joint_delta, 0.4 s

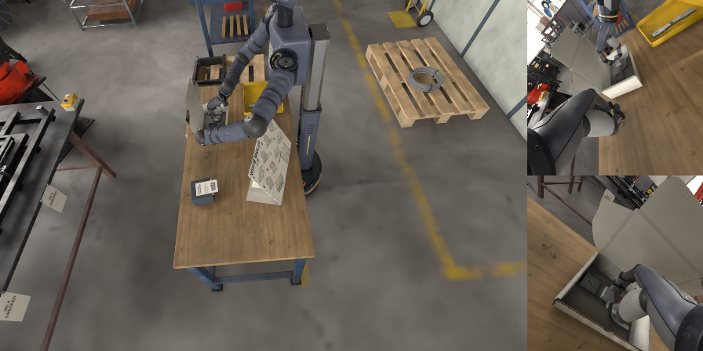R joints 40 10 -74 100 5 -91 74, 465 53 122, 0 0 -100, 100 1 0, 17, tips 15 32 123, 22 65 125, 5 64 125, -10 43 56, -22 42 51. L joints 93 66 -123 93 -47 42 102, 476 316 166, 0 0 -100, -23 97 0, 0, tips 34 -65 101, 20 -42 63, 5 -41 64, -10 -37 59, -22 -38 54. Torso joints 823. Base. Camera 185 1219 1280, 2 -53 -85, -100 6 -6

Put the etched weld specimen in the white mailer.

R491445487431472506528486t503539479i499479492m500481490r500500499l501500500 L501500500501500500501500t500500500i500500500m500500500r500500500l500501501
